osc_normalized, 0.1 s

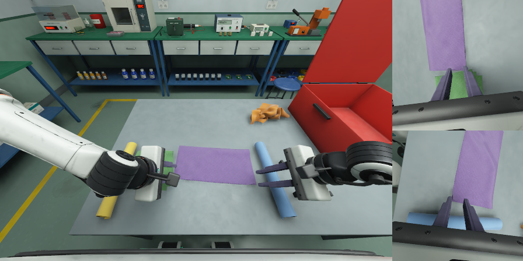R 328 -229 852, 25 35 -90, 97 -1 26, 30. L 352 85 852, 41 -22 -89, -91 2 -42, 30. Base. Head 0 48. Camera 149 0 1300, 67 0 -74, 0 -100 0

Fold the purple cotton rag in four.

[-0.003, -0.014, 0.044, 0.009, 0.057, -0.015, 0.44, -0.003, 0.018, 0.053, -0.001, 0.039, -0.010, 0.53, 0.000, 0.000, 0.000, 0.000, 0.000]
